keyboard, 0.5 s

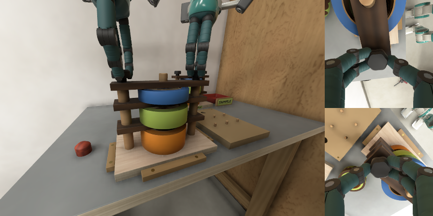R 83 -3 274, -1 100 1, -39 0 -92, 23, tips 0 -20 145, 12 20 146, -12 21 147. L -77 -2 212, 2 100 1, 15 1 -99, 22, tips 0 20 145, 12 -19 146, -12 -20 146. Base. Head -25 18. Camera 1007, 0 32 95, 100 0 0

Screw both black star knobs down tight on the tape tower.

R> d1 f1 s1 e38 x15 L> a1 w1 i1 e38 j1 x15
